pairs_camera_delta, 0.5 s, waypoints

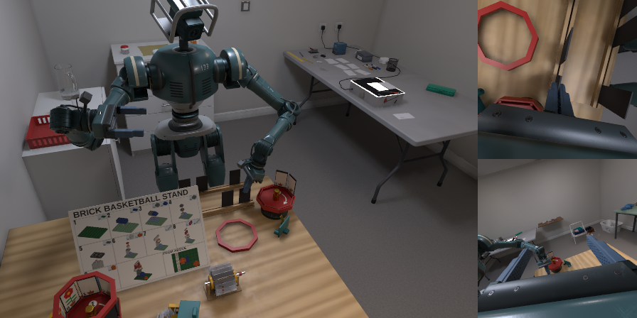R -281 -108 969, 98 -1 19, 15 61 -78, 110. L 28 130 1444, -34 83 44, -34 -55 76, 2. Base. Camera 1789, 3 -82 -57

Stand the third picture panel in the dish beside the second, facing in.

R: position x=+0 y=+0 z=-1 | L: position x=+2 y=-39 z=-28 rotation rx=+0.0 ry=+0.1 rz=+0.0 grip=-2 | base forward=+0 left=+0 turn_left=+0.0
